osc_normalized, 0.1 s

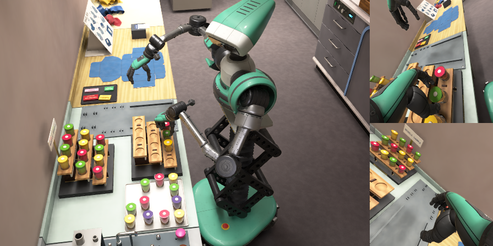R 439 -293 253, 0 0 -100, 100 -1 0, 69, tips 15 4 124, 21 89 126, 4 89 125, -13 89 122, -28 89 109. L 360 -14 126, 1 0 -100, -49 87 -1, 47, tips 14 -15 124, 24 -76 125, 6 -77 125, -10 -42 57, -22 -41 51. Base. Camera 564 1362 1297, -16 -76 -63, -97 23 -2

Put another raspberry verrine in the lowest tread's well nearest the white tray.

[0.000, 0.000, 0.000, 0.000, 0.000, 0.000, -0.45, 0.000, 0.000, 0.000, 0.000, 0.000, 0.000, 0.000, 0.000, 0.000, 0.000, 0.000, 0.000, 0.000, 0.000, 0.000, 0.006, 0.079, 0.034, -0.001, 0.001, 0.015, -0.05, 0.000, 0.000, 0.000, 0.000, 0.000, 0.000, 0.000, 0.000, 0.000, 0.000, -0.003, 0.016, 0.006, 0.008, 0.022, 0.000, 0.000, 0.000]
